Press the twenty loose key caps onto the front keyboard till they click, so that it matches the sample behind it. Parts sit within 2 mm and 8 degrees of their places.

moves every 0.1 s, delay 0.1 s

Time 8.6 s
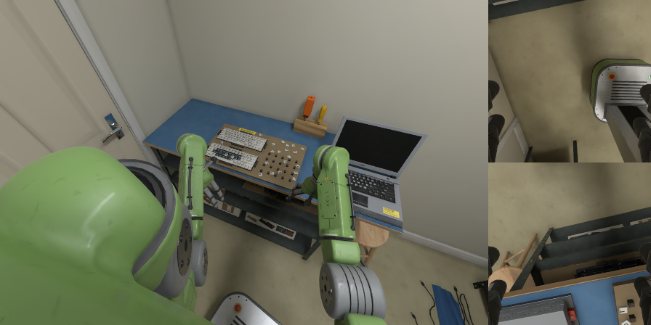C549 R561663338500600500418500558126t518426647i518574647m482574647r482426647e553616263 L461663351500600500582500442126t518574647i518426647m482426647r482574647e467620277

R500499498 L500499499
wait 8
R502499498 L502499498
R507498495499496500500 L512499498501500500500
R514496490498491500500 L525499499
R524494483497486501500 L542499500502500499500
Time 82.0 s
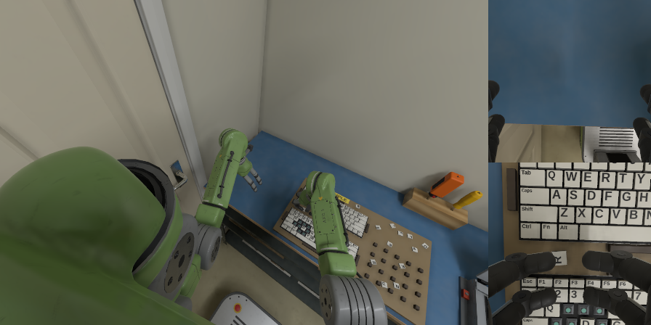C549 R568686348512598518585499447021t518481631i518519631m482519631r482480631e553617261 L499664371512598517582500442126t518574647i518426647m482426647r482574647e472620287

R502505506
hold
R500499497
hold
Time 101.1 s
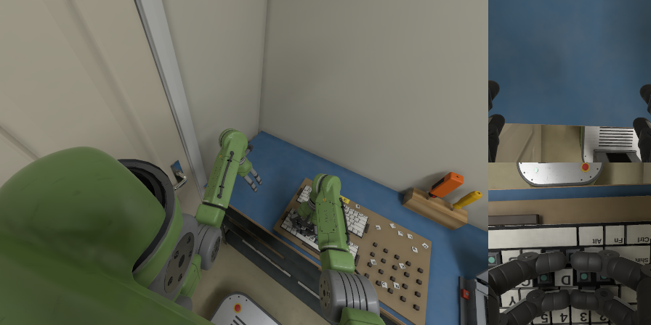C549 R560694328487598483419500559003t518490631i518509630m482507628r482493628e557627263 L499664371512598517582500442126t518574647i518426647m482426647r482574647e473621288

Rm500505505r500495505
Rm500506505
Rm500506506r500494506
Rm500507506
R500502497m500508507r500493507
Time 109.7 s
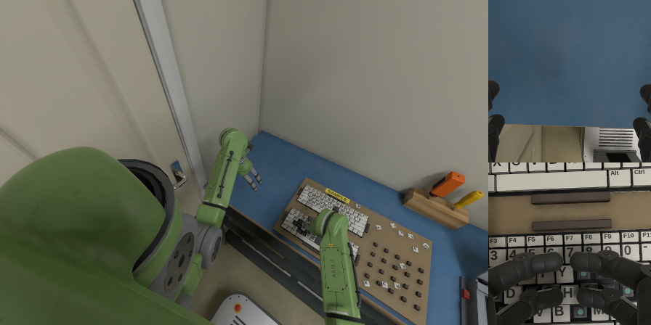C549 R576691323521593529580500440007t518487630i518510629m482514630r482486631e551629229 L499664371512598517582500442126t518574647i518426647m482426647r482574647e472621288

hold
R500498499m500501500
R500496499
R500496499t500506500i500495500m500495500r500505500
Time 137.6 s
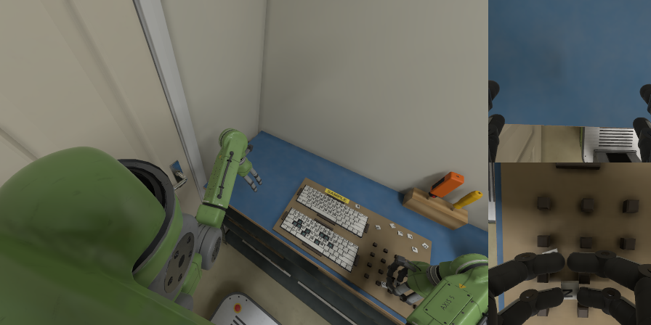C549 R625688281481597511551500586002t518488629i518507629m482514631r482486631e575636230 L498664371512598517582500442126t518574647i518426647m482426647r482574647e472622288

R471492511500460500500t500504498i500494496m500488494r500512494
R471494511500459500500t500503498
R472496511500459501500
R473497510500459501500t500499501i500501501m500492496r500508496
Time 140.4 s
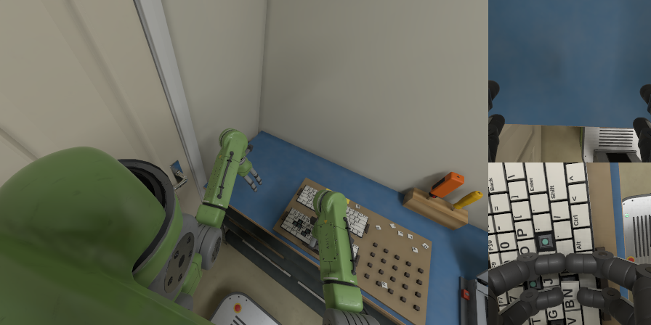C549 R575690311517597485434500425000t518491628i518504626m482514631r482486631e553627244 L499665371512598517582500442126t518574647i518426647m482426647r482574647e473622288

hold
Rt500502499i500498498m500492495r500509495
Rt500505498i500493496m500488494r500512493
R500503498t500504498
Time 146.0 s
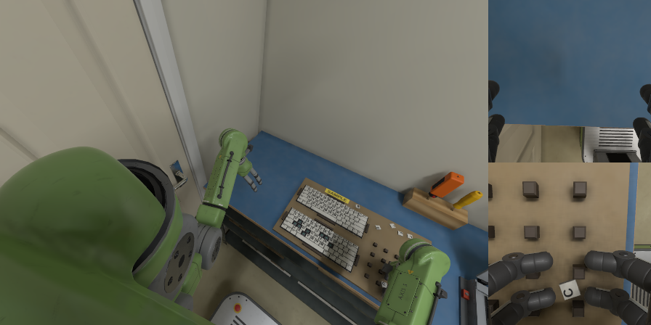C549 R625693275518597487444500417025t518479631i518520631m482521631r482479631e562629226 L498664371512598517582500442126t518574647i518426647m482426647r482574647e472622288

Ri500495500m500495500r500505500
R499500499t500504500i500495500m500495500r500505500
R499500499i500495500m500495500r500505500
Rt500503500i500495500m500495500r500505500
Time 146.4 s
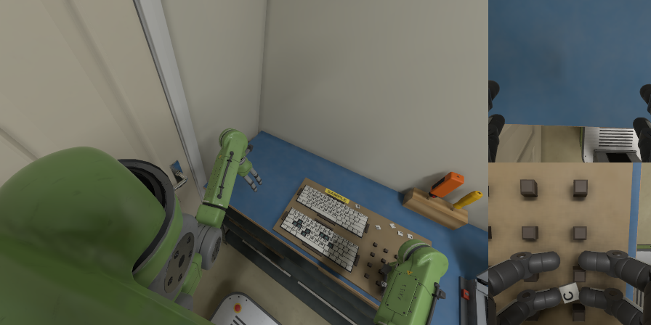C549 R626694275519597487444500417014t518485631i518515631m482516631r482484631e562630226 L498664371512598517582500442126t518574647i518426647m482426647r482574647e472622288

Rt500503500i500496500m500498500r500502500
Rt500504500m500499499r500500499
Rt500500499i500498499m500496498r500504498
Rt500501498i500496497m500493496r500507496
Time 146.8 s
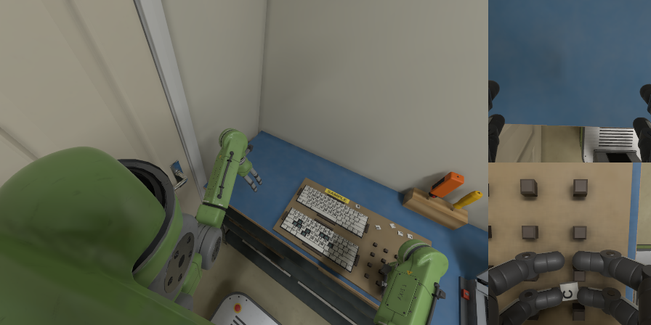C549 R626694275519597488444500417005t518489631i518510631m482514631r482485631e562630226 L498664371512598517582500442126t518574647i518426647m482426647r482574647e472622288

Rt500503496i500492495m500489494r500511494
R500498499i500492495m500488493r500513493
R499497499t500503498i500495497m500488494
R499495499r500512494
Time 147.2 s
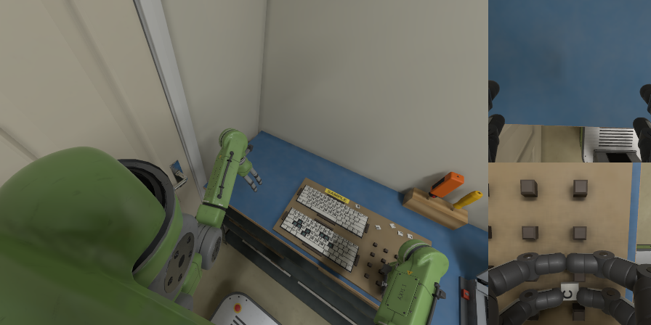C549 R626694275519597488444500417000t518491628i518504626m482513631r482486631e562630226 L498664371512598517582500442126t518574647i518426647m482426647r482574647e472622288

R500493499t500498501i500503502m500494497r500506497
R500491499t500497502i500505503m500496498r500504498
R500491499
R500494500t500501500i500499499m500492496r500508496
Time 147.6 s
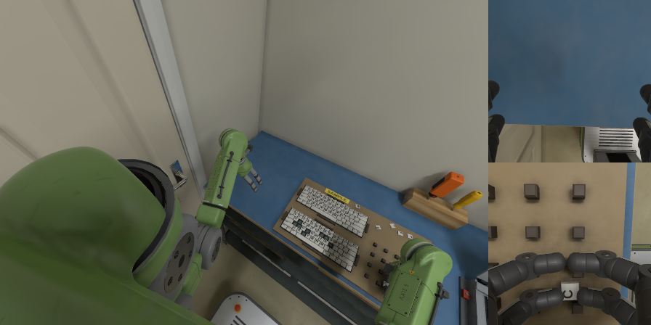C549 R625691275519597488444500417002t518489629i518507628m482514631r482486631e562629226 L498664371512598517582500442126t518574647i518426647m482426647r482574647e472622288

R500497500t500504498i500494497m500488494r500512494
Ri500493496
Ri500496498
R498498500t500499500i500501500m500491495r500509496
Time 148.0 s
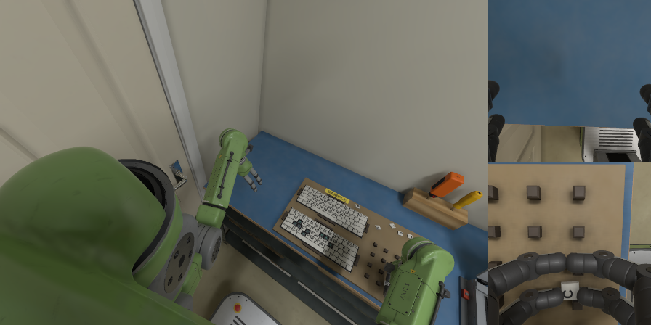C549 R625690275519597488444500417000t518491628i518504627m482514631r482486631e562629226 L498664371512598517582500442126t518574647i518426647m482426647r482574647e472622288

R491493506t500497502i500505503m500496498r500504498
R481488513
R467487522500501500500t500499501i500502501m500494497r500506497
R457489530t500502498i500496497m500490494r500510495e492493508 Le500501501
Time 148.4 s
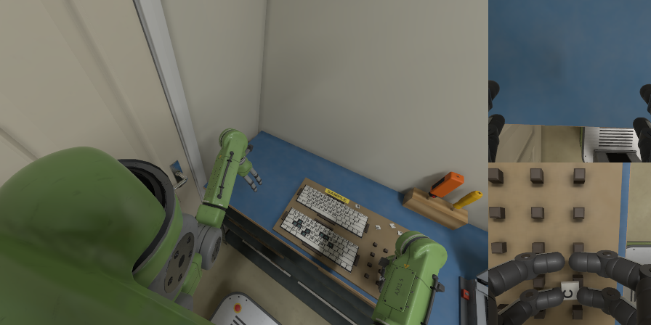C549 R620687280519597488444500417003t518489630i518508629m482514631r482486631e560628227 L498664371512598517582500442126t518574647i518426647m482426647r482574647e472622288

R452493533500501500500t500504497i500493496m500488493r500512493
R452496534500502501500
R452498534
R452499534500501501500t500498501i500503502m500494497r500506497
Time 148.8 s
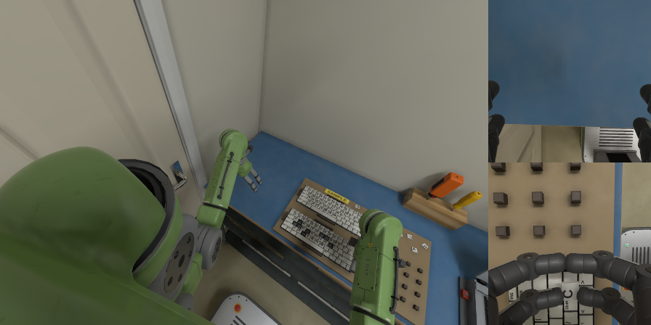C549 R600684294519597487442500419000t518491628i518504627m482514631r482486631e557627231 L499665371512598517582500442126t518574647i518426647m482426647r482574647e473623288

R452502534t500497502i500505503m500496498r500504498
R452504534501501501500
R452506534501502501500t500501500i500499500m500492496r500508496
R454508532t500504497i500494496m500488493r500512493
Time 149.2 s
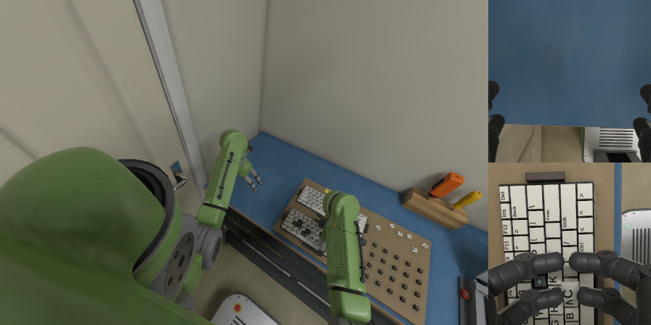C549 R581685307519597486441500419003t518488629i518507629m482514631r482486631e554626240 L498665371512598517582500442126t518574647i518426647m482426647r482574647e472623288

R463511526
R474513518
R487509508501501501500t500500501i500499500m500491495r500509495
Rt500497503i500505503m500496498r500504498
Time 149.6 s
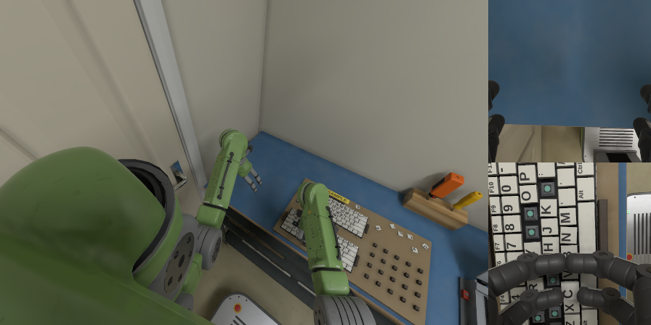C549 R564690319519597486440500420000t518491627i518504626m482514631r482486631e550626250 L499665371512598517582500442126t518574647i518426647m482426647r482574647e473623287

Rt500497502
Rt500499500i500502501m500494497r500506497
Rt500502498i500496498m500490495r500510495
Rt500504497i500493496m500488493r500512493
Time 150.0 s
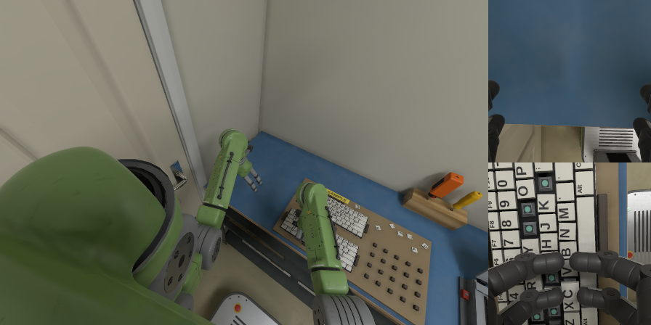C549 R564691319518597486439500420003t518489629i518508629m482514631r482486631e550626251 L498665371512598517582500442126t518574647i518426647m482426647r482574647e472623288

hold
Rt500502499i500497498
Rt500498502i500503502m500494497r500506497
Rt500497502i500505503m500496498r500504498
Ri500504502
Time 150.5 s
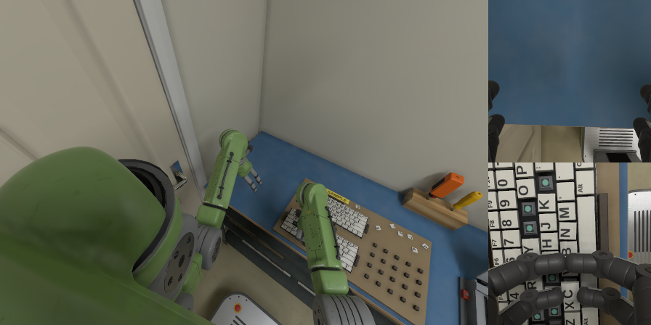C549 R564691319518597486439500420000t518491628i518504627m482514631r482486631e550626250 L499665371512598517582500442126t518574647i518426647m482426647r482574647e473623288

Rt500501500i500499499m500492496r500508496
R501501499t500504497i500494496m500488493r500512493
R500504499
R500506499t500502499i500497498m500489494r500510494
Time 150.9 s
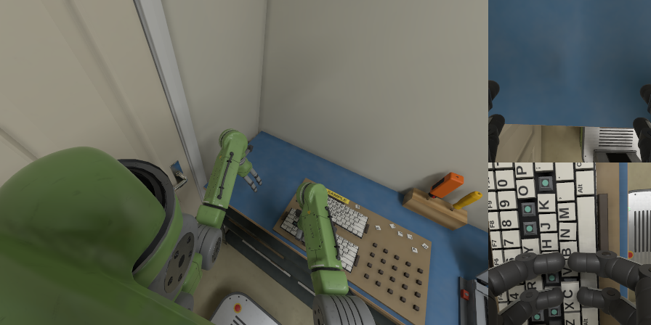C549 R564691319518597486439500420000t518490629i518505628m482514631r482486631e550626251 L499665371512598517582500442126t518574647i518426647m482426647r482574647e473623288

R500504499t500498501i500504501m500494496r500505496
R500502498t500494503i500510504m500500499r500499499
Rt500493503i500512504m500503500r500497500
Rt500495502i500509503m500503500r500497500
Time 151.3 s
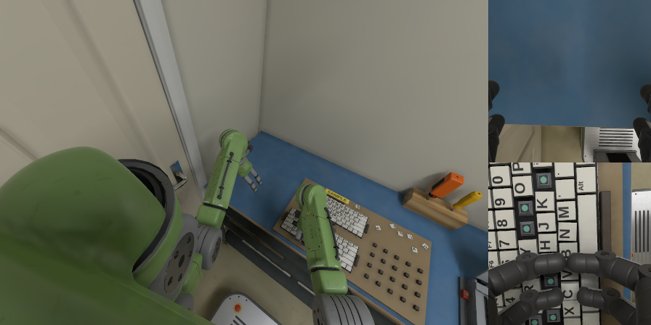C549 R564693319518597486439500421000t518490628i518506627m482514631r482486631e550627251 L499665371512598517582500442126t518574647i518426647m482426647r482574647e473623288

Rm500503500
R501499499m500503500
R501496499
R501495498t500506500i500495500m500496500r500505500
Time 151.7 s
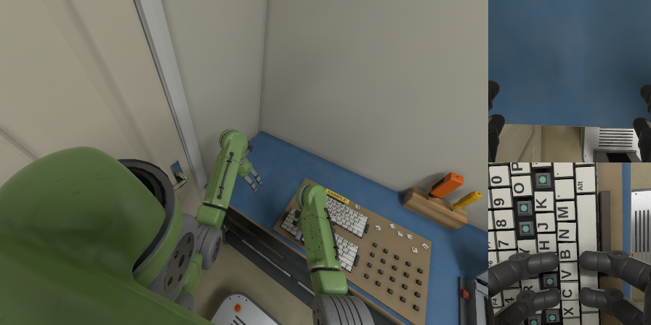C549 R564693319518597486439500420016t518484631i518516631m482516630r482484630e550627251 L499665371512598517582500442126t518574647i518426647m482426647r482574647e473623288

R502497496r500505500
R503499496i500495500m500495500r500505500
R502500498t500499500i500499500m500499500r500501500
R500502499t500501499i500496498m500497498r500503498
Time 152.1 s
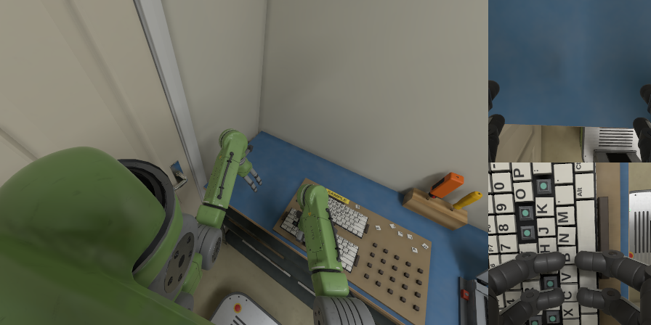C549 R565692318518597486439500420006t518489631i518512631m482513630r482488630e550627250 L499665371512598517582500442126t518574647i518426647m482426647r482574647e473623288

R499505499t500501500i500499500m500498500r500502500
R500507498t500501499i500497499m500497499r500503499
R500509497t500503498i500494497m500494498r500506498
R500510496t500505497i500490495m500491496r500509496
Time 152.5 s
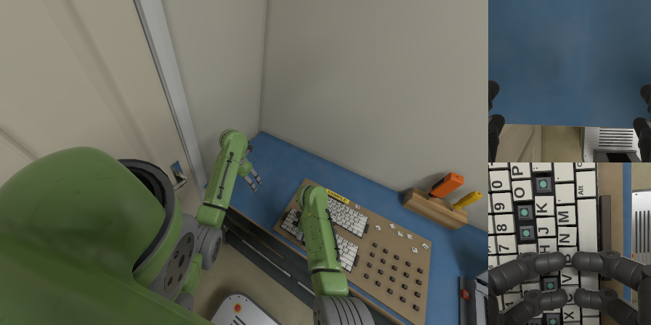C549 R565693319518597487439500421003t518490630i518510630m482511629r482490629e550627250 L499665371512598517582500442126t518574647i518426647m482426647r482574647e473623288

Ri500492496
Rt500498502i500505503m500503504r500496504
Rm500504505r500495505
Rm500504506r500494506
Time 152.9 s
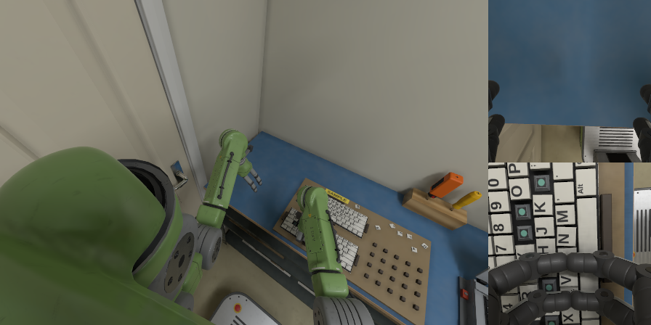C549 R565694319517598487439501420000t518492629i518504628m482507626r482494626e550628250 L499665371512598517582500442126t518574647i518426647m482426647r482574647e473623288

Rm500505507r500493507
Rm500506507r500492507
R501502497m500506507r500491507
R501493497m500507507r500491507
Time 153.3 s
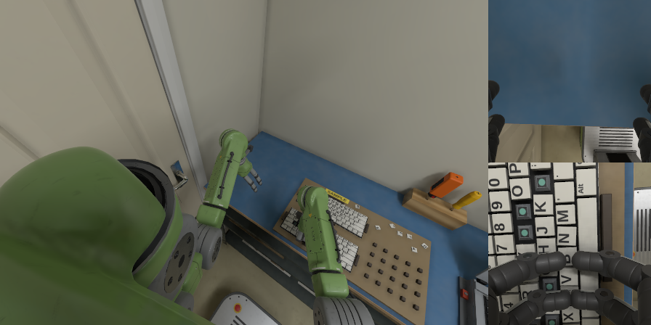C549 R565694319517598488439501420004t518490631i518510631m482507628r482494628e551628250 L499665371512598517582500442126t518574647i518426647m482426647r482574647e473623289

R507487495498498499500t500495500i500505500m500514506r500485506
R517485494499496499500t500491500i500509500m500515502r500485502
R532486490500493499500i500508500m500506498r500495498
R548488486500490500500t500496500m500500496r500501496
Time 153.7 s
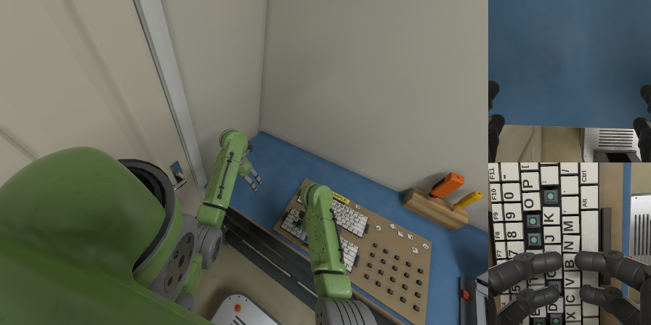C549 R568689317518597487442500419012t518486631i518514631m482519635r482480635e551626248 L499665371512598517582500442126t518574647i518426647m482426647r482574647e473623287

R557490484500488500500r500504497
R560492485500487499500m500498498
R560494485499486499500
R560495485499486499500e518494496 Le500501501
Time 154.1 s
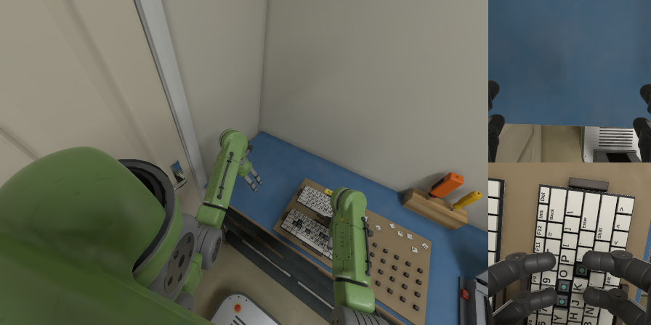C549 R591685312520598491457500410021t518481631i518519631m482519631r482481631e558626244 L498665371512598517582500442126t518574647i518426647m482426647r482574647e472623288

R559496485500487499500e519493497 Le500502501
R559497485501487499500
R559499485501487499500
R559501485500487499500
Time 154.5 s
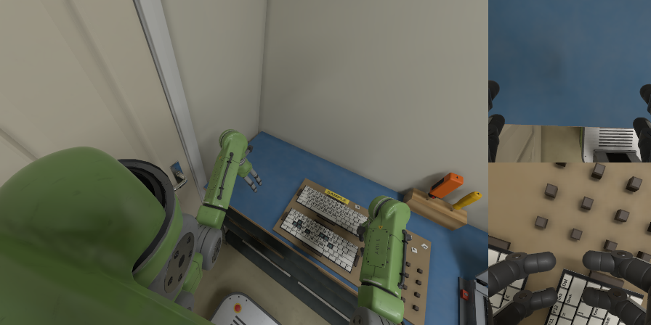C549 R614684307521598494473499404021t518482631i518519631m482519631r482481631e566624242 L498666371512598517582500442126t518574647i518426647m482426647r482574647e472624288

R551504487500488499500
R538506490500491499500
R523506494500495499500
R509502498
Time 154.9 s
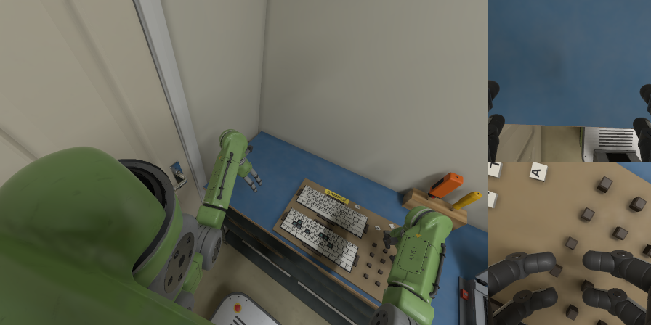C549 R639686301522598498493499400021t518482631i518519631m482519631r482481631e575622243 L498665371512598517582500442126t518574647i518426647m482426647r482574647e472624288

R500500499
hold
hold
hold
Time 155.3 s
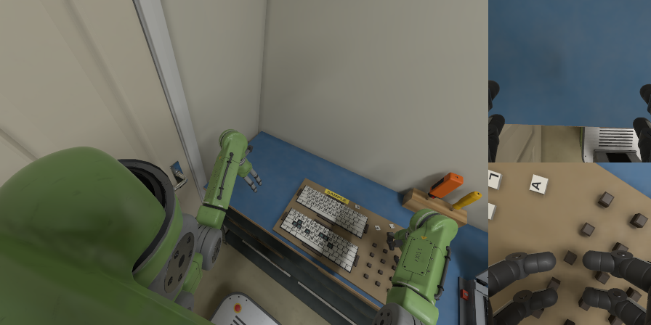C549 R641687300523597498494499400021t518482631i518519631m482519631r482481631e576622243 L498665371512598517582500442126t518574647i518426647m482426647r482574647e472624288

hold
hold
hold
B501500500
B507504500
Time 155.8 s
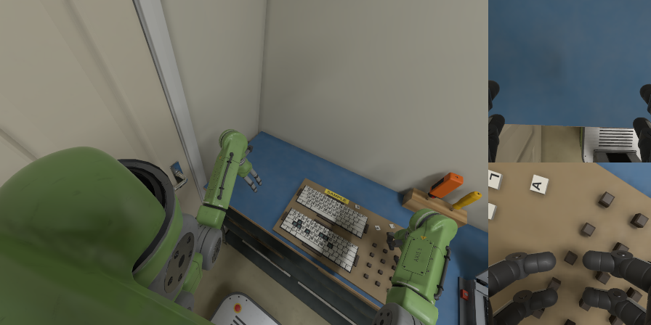C549 R641687301523597498494499400021t518482631i518519631m482519631r482481631e576622243 L498665371512598517582500442126t518574647i518426647m482426647r482574647e472624288

B519511500
B531517500
B538522500
B541523500
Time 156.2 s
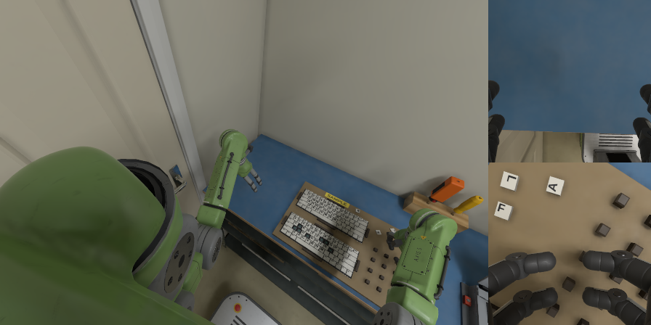C548 R642686303523597499494500400021t518482631i518519631m482519631r482481631e577622247 L499664373512598518582501442126t518574647i518426647m482426647r482574647e473624292

B538521500
B529517500
B517510500
hold
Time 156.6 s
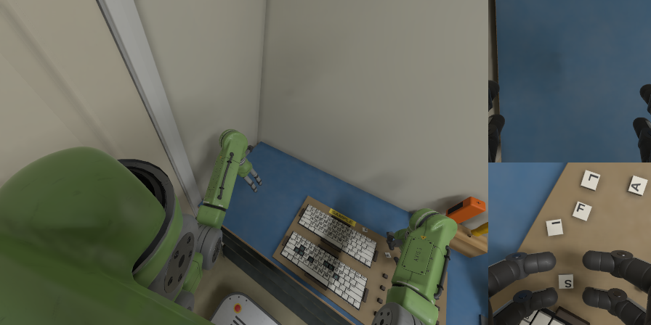C549 R641687299523597497494499400021t518482631i518519631m482519631r482481631e576622242 L498666370512598516582500442126t518574647i518426647m482426647r482574647e472623286

R499497492
hold
hold
hold
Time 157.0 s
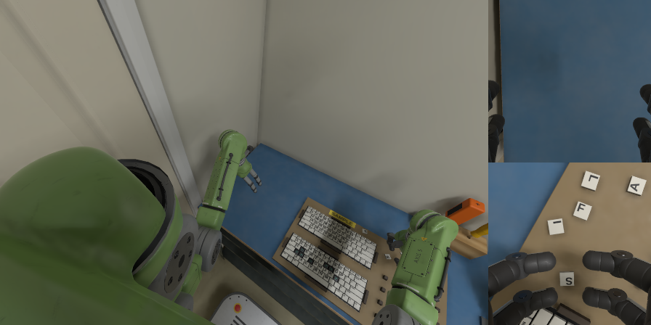C549 R641686301523597499494500400021t518482631i518519631m482519631r482481631e576622245 L498665371512598517582500442126t518574647i518426647m482426647r482574647e472624289

hold
hold
hold
R499498496501500500500
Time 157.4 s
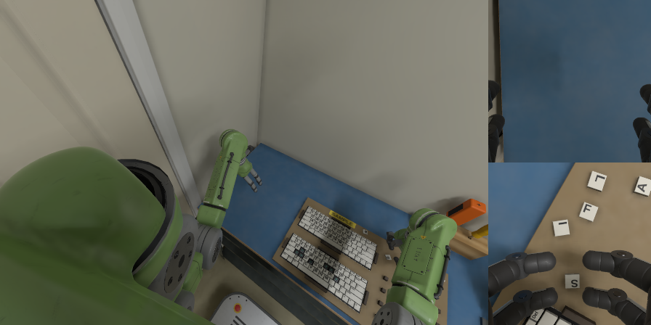C549 R641687300523597498494499400021t518482631i518519631m482519631r482481631e576622243 L498666371512598517582500442126t518574647i518426647m482426647r482574647e472624287

hold
R500501499500500500500e501506502 Le501505503
R500504500e501507501
R499506500e500504500
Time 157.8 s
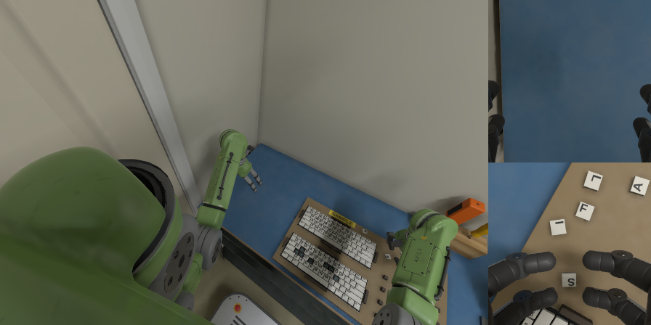C549 R641686301523597499494500400021t518482631i518519631m482519631r482481631e576622244 L498664371512598517582500442126t518574647i518426647m482426647r482574647e472624289

R500506499501500500500
R499506497
hold
hold
